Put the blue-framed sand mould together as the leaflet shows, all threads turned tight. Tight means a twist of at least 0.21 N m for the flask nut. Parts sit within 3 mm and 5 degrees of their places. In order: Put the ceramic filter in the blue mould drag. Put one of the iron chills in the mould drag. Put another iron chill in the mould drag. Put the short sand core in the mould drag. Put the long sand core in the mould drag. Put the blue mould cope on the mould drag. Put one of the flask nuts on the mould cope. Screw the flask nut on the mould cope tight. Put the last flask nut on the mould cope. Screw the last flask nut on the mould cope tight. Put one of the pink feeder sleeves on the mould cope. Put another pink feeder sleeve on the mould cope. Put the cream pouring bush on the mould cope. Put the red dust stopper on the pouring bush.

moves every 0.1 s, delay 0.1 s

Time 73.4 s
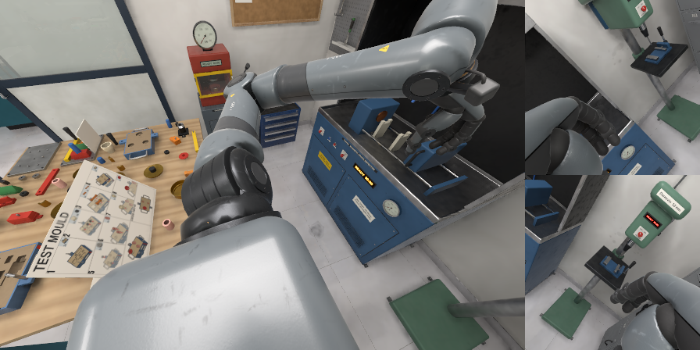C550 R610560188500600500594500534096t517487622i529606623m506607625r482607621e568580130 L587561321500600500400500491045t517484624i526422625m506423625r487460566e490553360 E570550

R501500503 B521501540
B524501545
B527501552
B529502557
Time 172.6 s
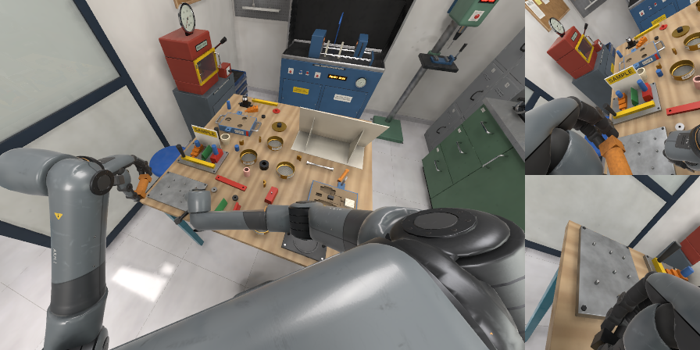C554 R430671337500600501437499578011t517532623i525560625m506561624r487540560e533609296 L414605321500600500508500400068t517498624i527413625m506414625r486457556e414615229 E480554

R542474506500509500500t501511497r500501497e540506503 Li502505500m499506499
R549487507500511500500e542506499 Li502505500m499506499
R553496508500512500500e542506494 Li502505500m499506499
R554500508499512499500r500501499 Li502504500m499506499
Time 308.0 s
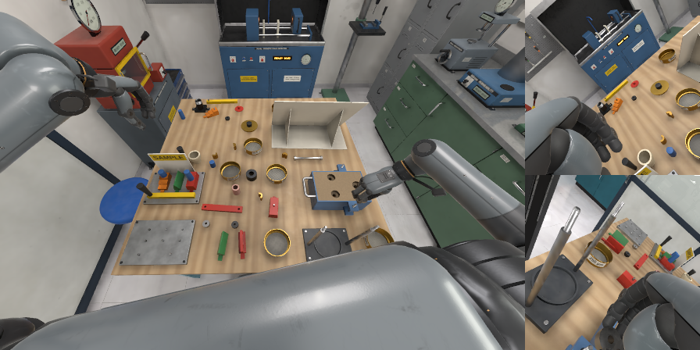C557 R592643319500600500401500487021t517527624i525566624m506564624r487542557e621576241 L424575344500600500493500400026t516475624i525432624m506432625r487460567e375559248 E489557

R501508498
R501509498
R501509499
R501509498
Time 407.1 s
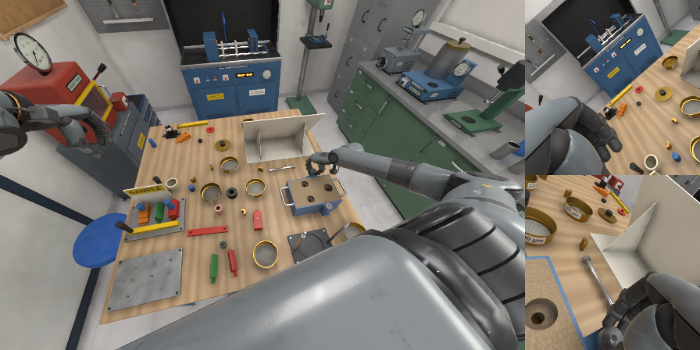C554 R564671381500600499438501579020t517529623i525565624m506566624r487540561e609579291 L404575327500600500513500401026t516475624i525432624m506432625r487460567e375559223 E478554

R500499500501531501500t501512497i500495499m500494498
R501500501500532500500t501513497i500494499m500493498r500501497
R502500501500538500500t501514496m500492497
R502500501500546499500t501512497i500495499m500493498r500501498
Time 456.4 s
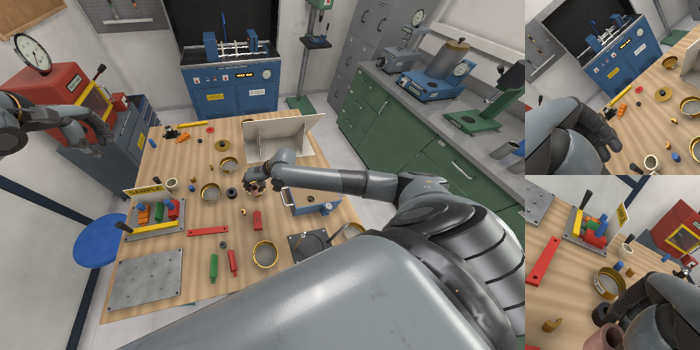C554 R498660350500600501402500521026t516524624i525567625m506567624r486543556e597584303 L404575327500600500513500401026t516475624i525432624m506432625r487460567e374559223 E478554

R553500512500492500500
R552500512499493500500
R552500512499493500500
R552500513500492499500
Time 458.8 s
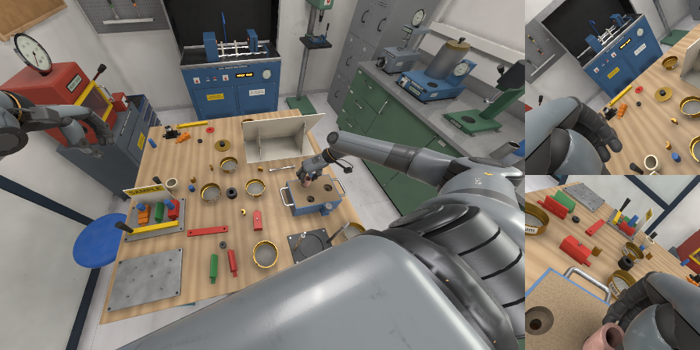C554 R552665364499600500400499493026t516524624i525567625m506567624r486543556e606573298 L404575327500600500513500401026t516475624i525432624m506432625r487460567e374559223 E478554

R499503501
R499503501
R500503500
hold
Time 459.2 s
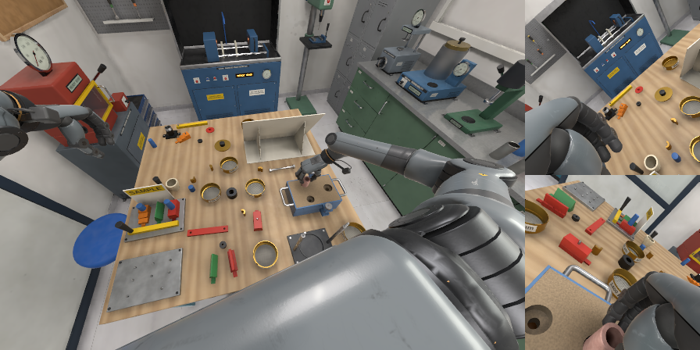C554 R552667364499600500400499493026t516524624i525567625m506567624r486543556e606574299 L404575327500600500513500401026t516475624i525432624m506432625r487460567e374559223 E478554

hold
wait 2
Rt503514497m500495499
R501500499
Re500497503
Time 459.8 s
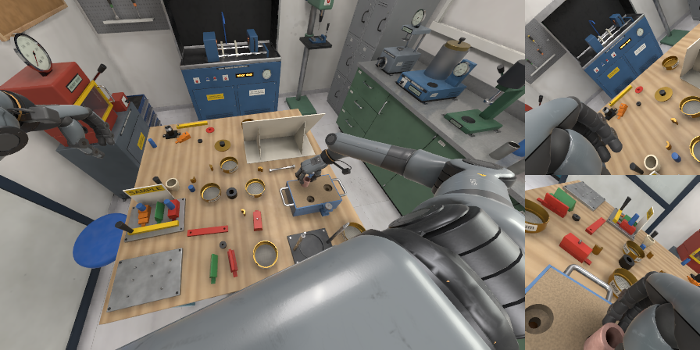C554 R552667364499600500400499493027t517524624i525567625m506567624r486543556e606574299 L404575327500600500513500401026t516475624i525432624m506432625r487460567e374559223 E478554

hold
hold
hold
R501504499
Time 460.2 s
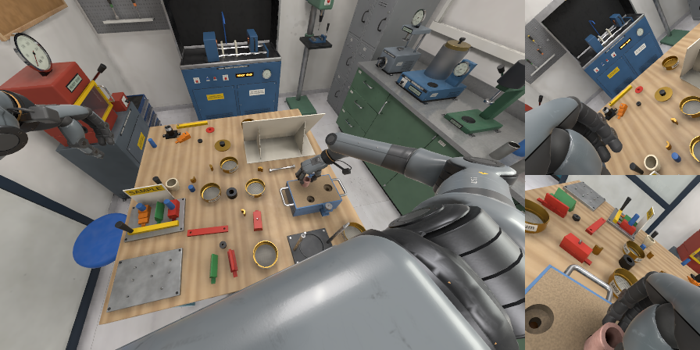C554 R552667364499600500400499493027t517524624i525567625m506567624r486543556e606573299 L404575327500600500513500401026t516475624i525432624m506432625r487460567e374559223 E478554

R501507499t501511498i499493498m500496499
R501506499t500504500i500498500m500499500
Rt500499500i500501500m500501500
Rt500499500i500501500m500501500
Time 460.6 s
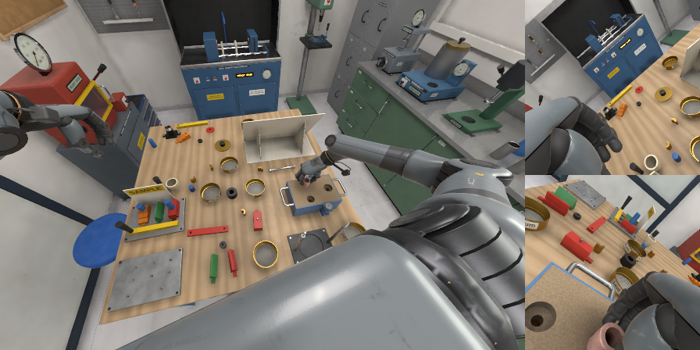C554 R552669364499600500400499493029t516523624i525569626m506568625r486543556e605575299 L404575327500600500513500401026t516475624i525432624m506432625r487460567e374559223 E478554

Rt501498500i500502500m500502500
R500500500t501498500i500502500m500502500
Rt500495500i501507500m500505500r500499502
Rt500497500i501505500m500505500r500499505
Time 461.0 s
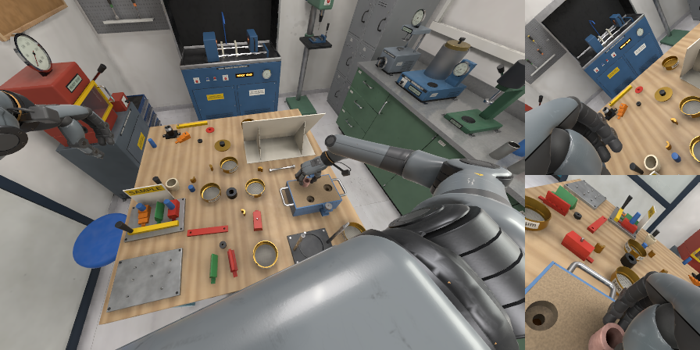C554 R552669364499600500400500493033t517521624i526571625m506570625r486543556e605575299 L404575327500600500513500401026t516475624i525432624m506432625r487460567e374559223 E478554

Rr500498506
Ri500500499r500498506
Rr500499505
Rr500500504
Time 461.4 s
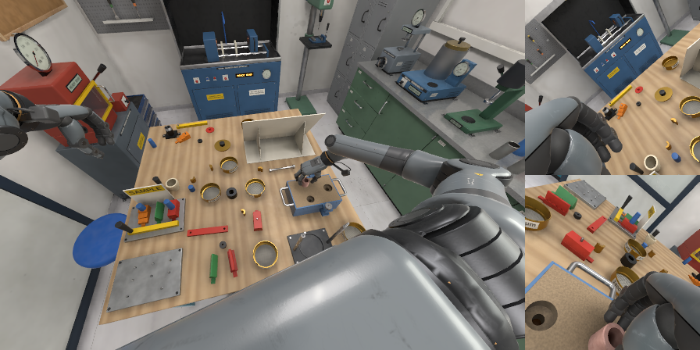C554 R552669364500600500400500493040t517519624i526575625m506575625r487540564e605575299 L404575327500600500513500401026t516475624i525432624m506432625r487460567e374559223 E478554

hold
hold
R500492500
R500483500
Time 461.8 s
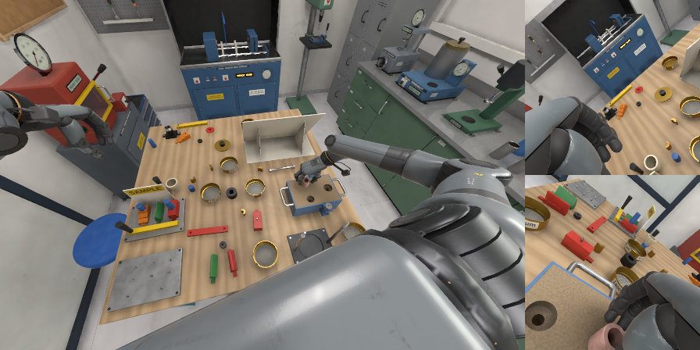C554 R552668364499600500400499493040t517519624i526575625m506575625r487540566e605574299 L404575327500600500513500401026t516475624i525432624m506432625r487460567e374559223 E478554

R500473499
R501466499
R501462500
R500464500
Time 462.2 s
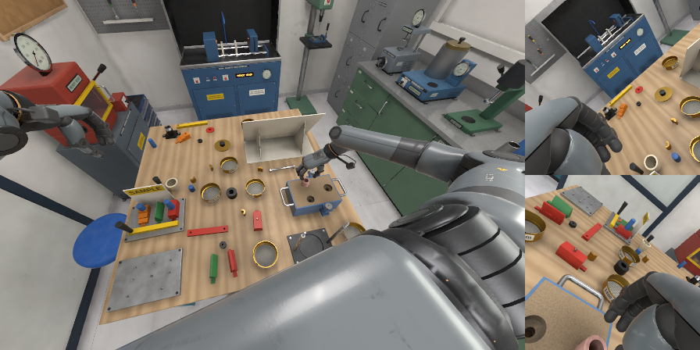C554 R553654364499600501400500494040t517519624i526575625m506575625r487540566e609565298 L404575327500600500513500401026t516475624i525432624m506432625r487460567e374559223 E478554

R500471499
R499479499
R500489500
hold
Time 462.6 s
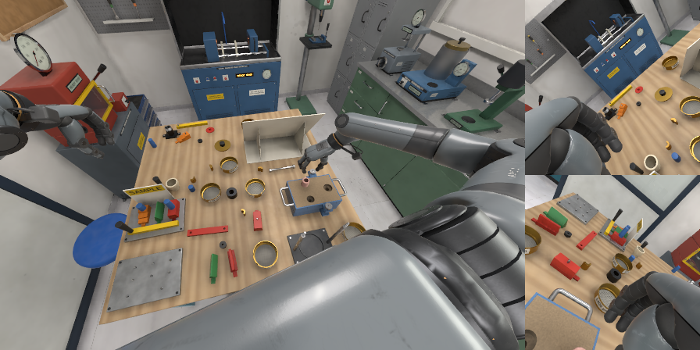C554 R552644364499600500400500494040t517519624i526575625m506575625r487540566e611559297 L404575327500600500513500401026t516475624i525432624m506432625r487460567e374559223 E478554

hold
hold
hold
R498500499499500500500
R494499497498500499500
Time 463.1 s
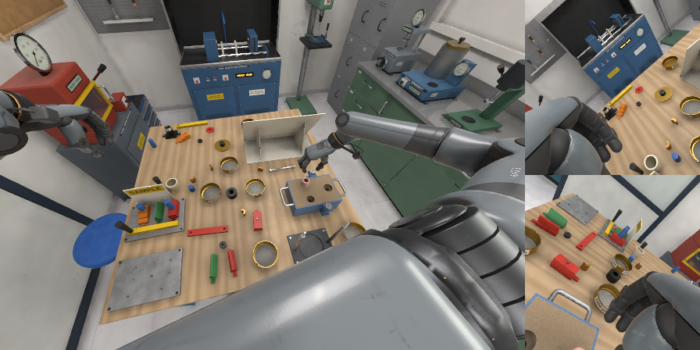C554 R552645364499600500400499494040t517519624i526575625m506575625r487540566e611559297 L404575327500600500513500401026t516475624i525432624m506432625r487460567e374559223 E478554

R489497495497500498500
R483496492495501496500e497507503
R478494490494503495500e497511502
R475491489494504494500e497512501
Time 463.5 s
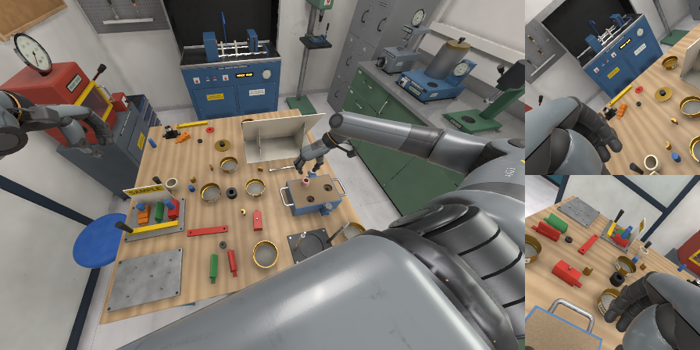C554 R547643361504600494400503495040t517519624i526575625m506575625r487540566e610560298 L404575327500600500513500401026t516475624i525432624m506432625r487460567e374559223 E478554

R473487489494505492500e496513502
R471484490496508491500e495515502
R470481491498511491500e494516502
R469476493500514492500e493517502
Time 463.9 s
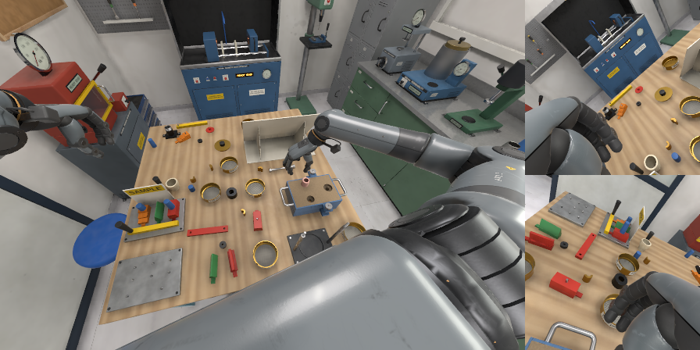C554 R533636356516598486402517507040t517519624i526575625m506575625r487540566e608568299 L404575327500600500513500401026t516475624i525432624m506432625r487460567e374559223 E478554

R469472496502517493500e492517503
R471469497504519495500e492517502
R472465498507521497500e492517501
R475463500508523499500e491517501
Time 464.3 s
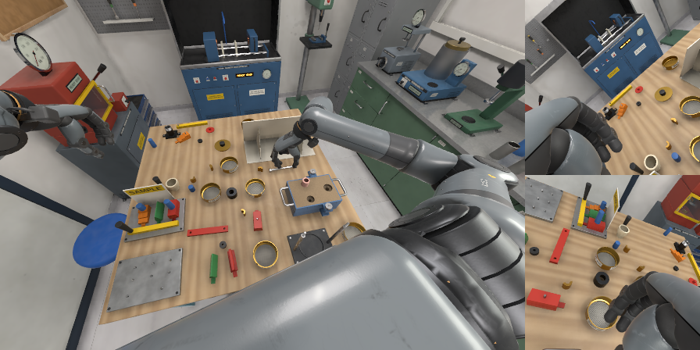C554 R521623355520597487409523535040t517519624i526575625m506575625r487540566e604575300 L404575327500600500513500401026t516475624i525432624m506432625r487460567e374559223 E478554

R478462501508524502500e491516501
R481463500508524505500e492514500
R485465500508522507500e493512500
R488468500507519508500e494510500
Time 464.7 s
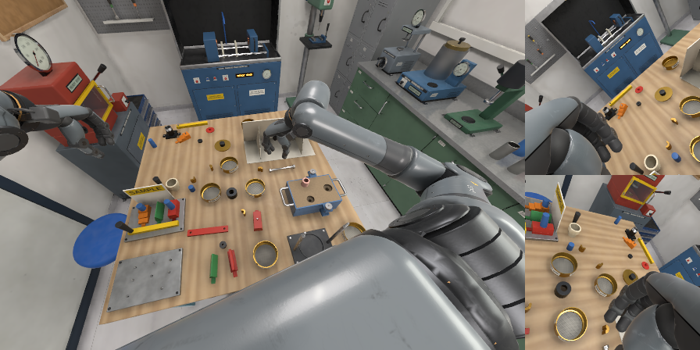C554 R512606356510599494426511566040t517519624i526575625m506575625r487540566e601581300 L404575327500600500513500401026t516475624i525432624m506432625r487460567e374559223 E478554

R491473500506515507500e494508501
R494480500504512506500e495506501
R497488500502507504500e497504500
R499494500501503502500
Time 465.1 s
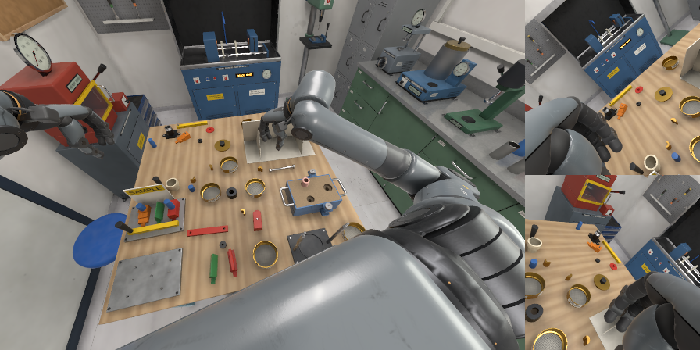C554 R508597356500600499439501579040t517519624i526575625m506575625r487540566e599584300 L404575327500600500513500401026t516475624i525432624m506432625r487460567e374559223 E478554

hold
hold
hold
B500500497
B500500489
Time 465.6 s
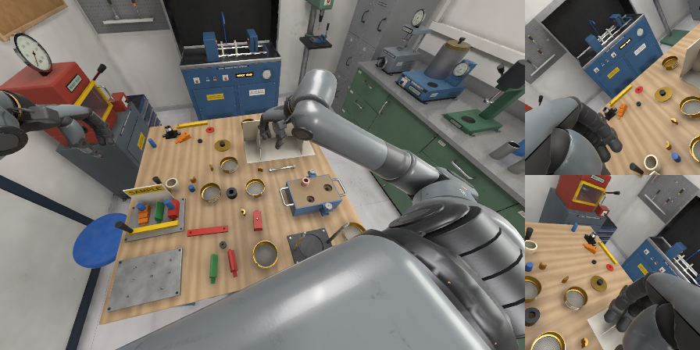C554 R508597356500600500439500580040t517519624i526575625m506575625r487540566e599584300 L404575327500600500513500401026t516475624i525432624m506432625r487460567e374559223 E478554

B500500478
B500500466
R503500501 B500500456
L503499502 B500500447
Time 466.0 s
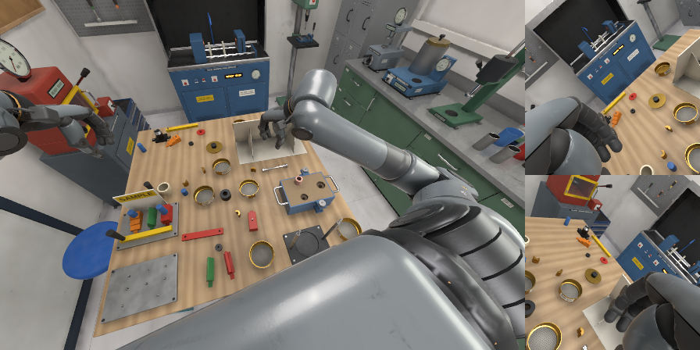C554 R508597356500600500439500579040t517519624i526575625m506575625r487540566e598584302 L404575327500600500513500401026t516475624i525432624m506432625r487460567e375559221 E478554

B500500439
B500500433
R501500499 B500500428
L501500499 B500500424
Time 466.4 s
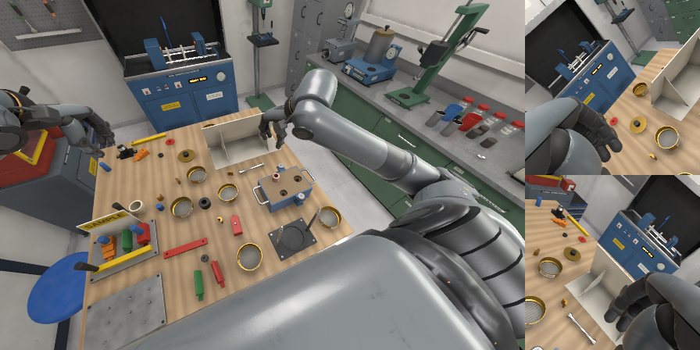C554 R509597356500600500439500579040t517519624i526575625m506575625r487540566e599584300 L404575327500600500513500401026t516475624i525432624m506432625r487460567e374559224 E478554

B500500421
L501500500 B500500420
R501500500500501500500 B499500420
B499500422
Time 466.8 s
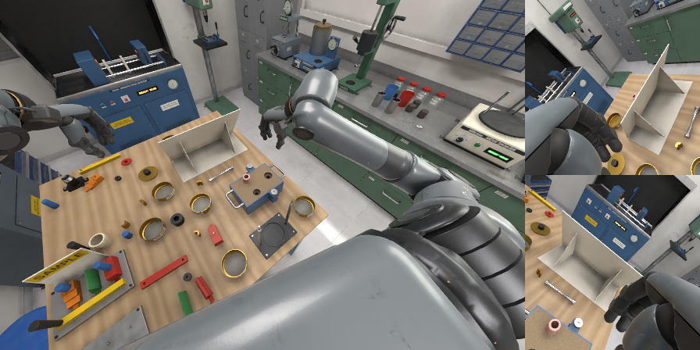C554 R509597356500600500440500580040t517519624i526575625m506575625r487540566e599584299 L404575327500600500513500401026t516475624i525432624m506432625r487460567e374559224 E478554

B500500426
B500500431
B500500438
B500500445
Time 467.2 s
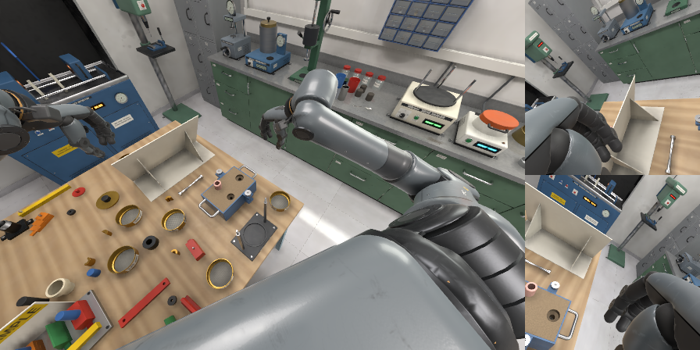C554 R509597356500600500440500580040t517519624i526575625m506575625r487540566e599584300 L404575327500600500513500401026t516475624i525432624m506432625r487460567e374559224 E478554

R498500499 L499500499 B500500454
B500500464
B500500474
B500500485
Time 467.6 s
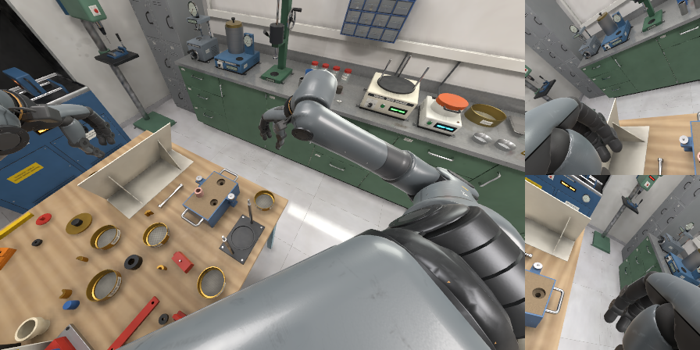C554 R508597356500600500440500580040t517519624i526575625m506575625r487540566e599584300 L404575327500600500512500401026t516475624i525432624m506432625r487460567e374559224 E478554

R498500500500499500500 L498500498
hold
hold
hold
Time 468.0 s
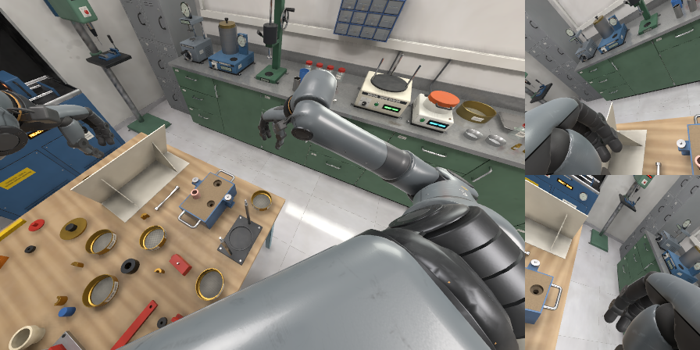C554 R508597356500600500439500579040t517519624i526575625m506575625r487540566e599585300 L404575327500600500512500401026t516475624i525432624m506432625r487460567e374559223 E478554

hold
hold
R500501500 L501501500
R500505500e500505500 L500505500e500505500
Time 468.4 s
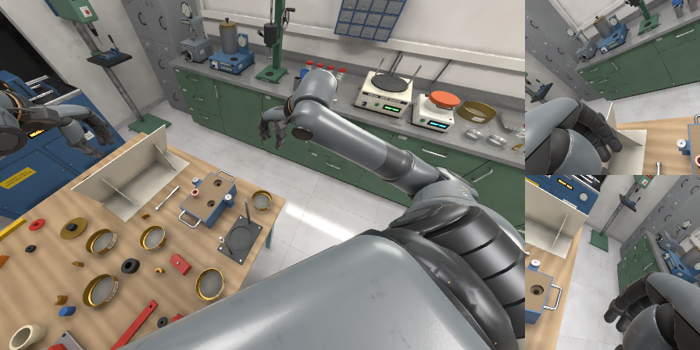C554 R508597356500600500439500579040t517519624i526575625m506575625r487540566e599585300 L404575327500600500513500401026t516475624i525432624m506432625r487460567e374559223 E478554

R500511500e500512500 L499512500e500512500
R500518500e500518500 L499518500e500518500
R500524500e500522499 L500523500e500522499
R500527500e501523498 L501527500e500524499
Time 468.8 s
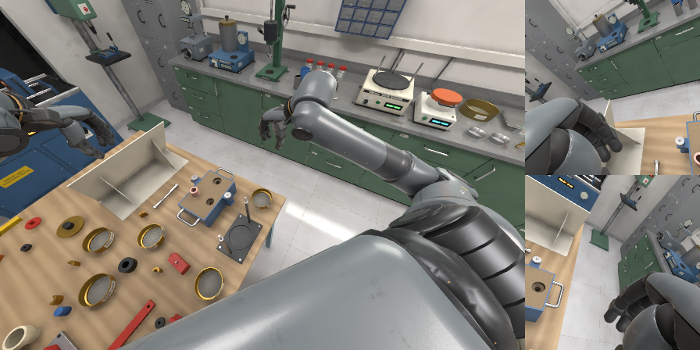C554 R508598356500600500439500579040t517519624i526575625m506575625r487540566e599585300 L404576327500600500513500401026t516475624i525432624m506432625r487460567e374559223 E478554

R500524500e500522499 L501524500e500522499
R500520500e500521500 L500520500e500520500
R500520500e500520500 L500520500e500520500
R500520499e500520500 L500520499e500521500
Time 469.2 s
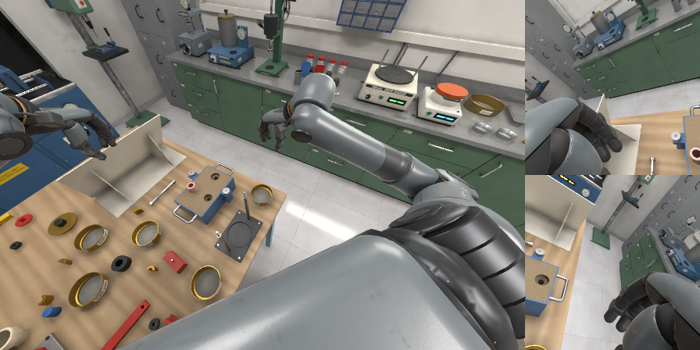C554 R508599356500600500439500579040t517519624i526575625m506575625r487540566e599585299 L404577327500600500513500401026t516475624i525432624m506432625r487460567e374560223 E478554

R500520500e500520500 L500520500e500521500
R500519500e500520500 L500520500e500520500
R500519500e500520500 L500519500e500519500
R500518500e500519501 L500518500e500519500
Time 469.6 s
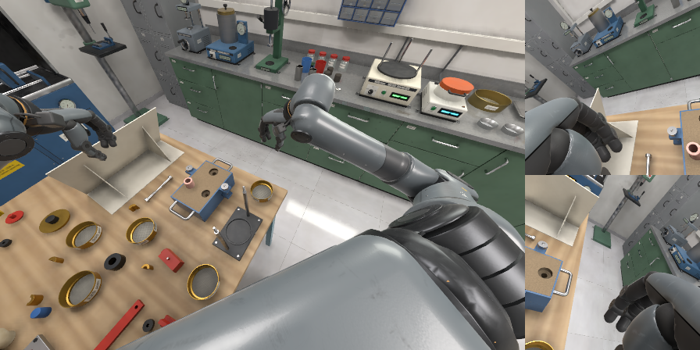C554 R508599356500600500439500579040t517519624i526575625m506575625r487540566e599585299 L404577327500600500513500401026t516475624i525432624m506432625r487460567e374560223 E478554

R500514500e500518502 L500514500e500518502
R500507500e499512503 L500507500e500512502
L500502500
hold
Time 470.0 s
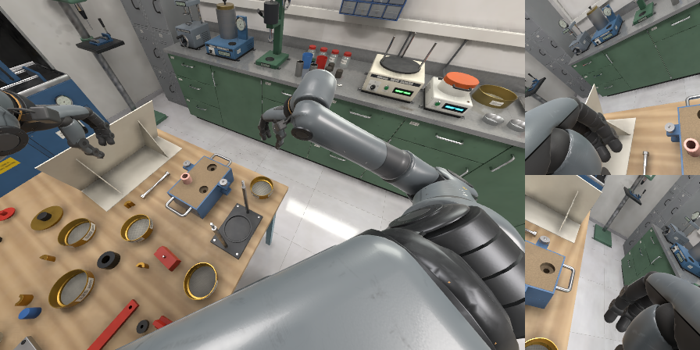C554 R508597356500600500439500579040t517519624i526575625m506575625r487540566e599584300 L404575327500600500512500401026t516475624i525432624m506432625r487460567e374559223 E478554

hold
hold
hold
R500501500 E508499
E527496
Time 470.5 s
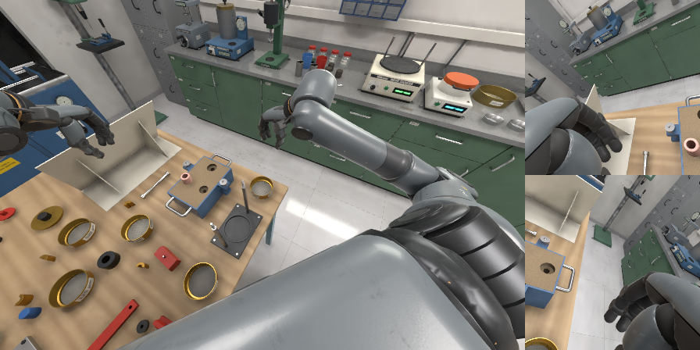C554 R508597356500600500439500580040t517519624i526575625m506575625r487540566e599585300 L404575327500600500512500401026t516475624i525432624m506432625r487460567e374559224 E478554

E554492
E585487
E614482
E637478
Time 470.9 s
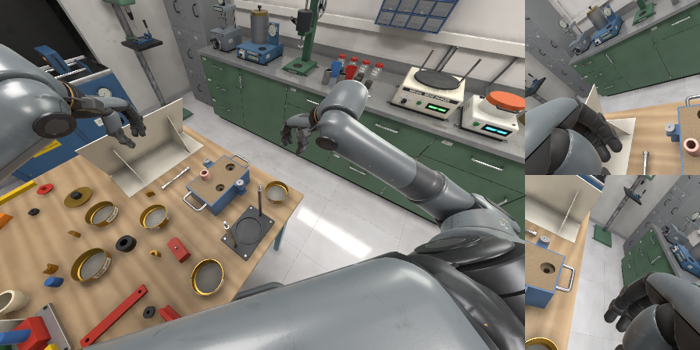C552 R538598350500600500461500592040t517519624i526575625m506575625r487540566e612585273 L430576347500600500488500401026t516475624i525432624m506432625r487460567e376560254 E492552

E653475
E661474
E661474
E652476
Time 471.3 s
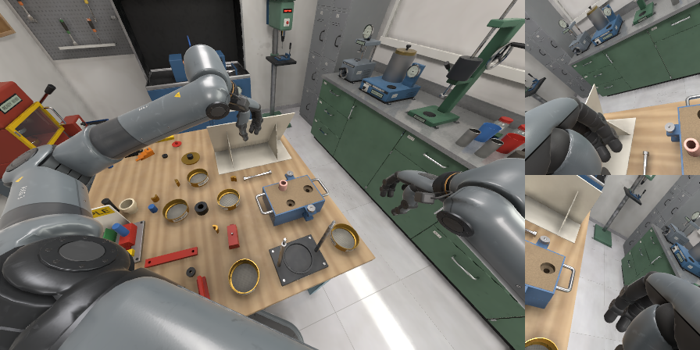C547 R596599309500600500516500599040t517519624i526575625m506575625r487540566e617587205 L503578366500600500436500423026t516475624i525432624m506432625r487460567e407562316 E525547

E635478
E610482
E580487
E547492
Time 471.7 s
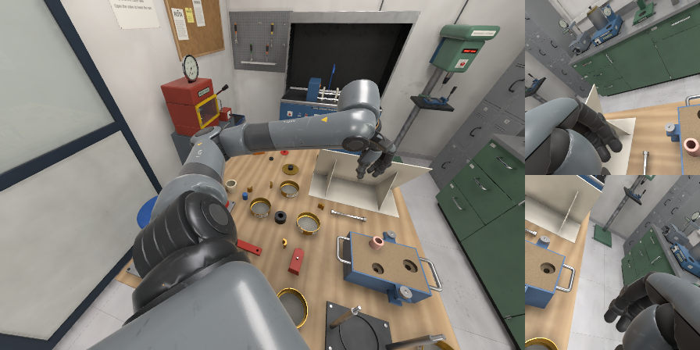C541 R624601239500600500570500571040t517519624i526575625m506575625r487540566e581589142 L580580338500600500404500474026t516475624i525432624m506432625r487460567e474564353 E560541

hold
hold
hold
hold
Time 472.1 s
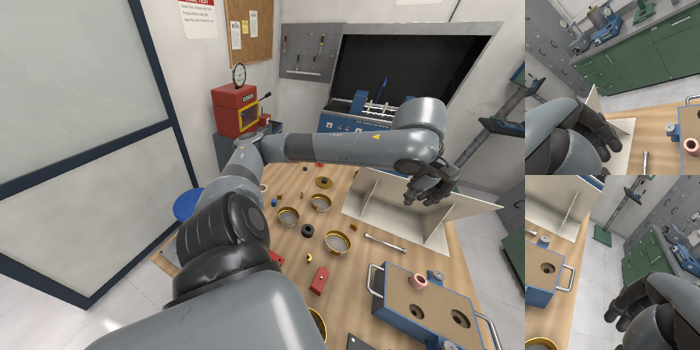C539 R624602219500600500581500559040t517519624i526575625m506575625r487540566e566589129 L597580324500600500401500489026t516475624i525432624m506432625r487460567e494564356 E569539

hold
hold
L492504507t500503500i500497500m500497500
L484508515t500508500i501492500m500492500
L475513523t500513500i501487500m500487500
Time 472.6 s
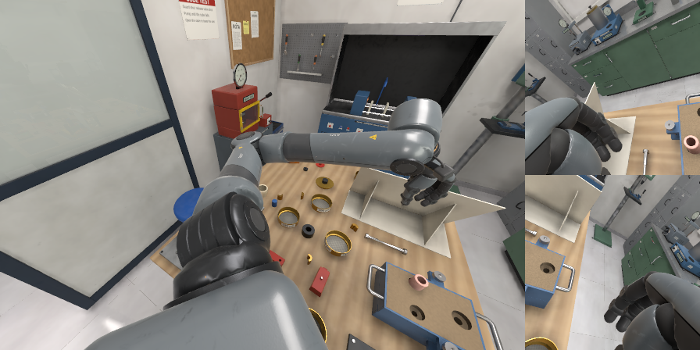C539 R623602219500600500581500559040t517519624i526575625m506575625r487540566e565589129 L594582327500600500401500490033t516478624i526429625m506429625r487460567e488564356 E569539

L468517530t500516500i502484500m500484500
L464520534t500516500i501484500m500484500
L463521534e453509489
L464522534
